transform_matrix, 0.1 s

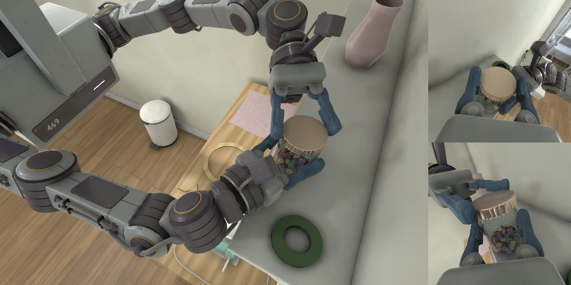R 635 22 1473, 41 91 0, 91 -41 0, 60. L 634 32 1518, 51 -82 -26, -85 -53 0, 61. Base. Camera 639 -200 1787, -32 46 -83, 87 50 -6
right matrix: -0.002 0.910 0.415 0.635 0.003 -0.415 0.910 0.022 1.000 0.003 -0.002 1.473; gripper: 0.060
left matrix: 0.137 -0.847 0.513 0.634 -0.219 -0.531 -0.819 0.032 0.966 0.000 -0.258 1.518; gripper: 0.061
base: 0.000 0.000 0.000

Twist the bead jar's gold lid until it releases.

right matrix: 0.002 0.909 0.417 0.635 0.004 -0.417 0.909 0.023 1.000 0.000 -0.005 1.473; gripper: 0.051
left matrix: 0.190 -0.675 0.713 0.633 -0.175 -0.738 -0.652 0.030 0.966 0.000 -0.258 1.518; gripper: 0.051
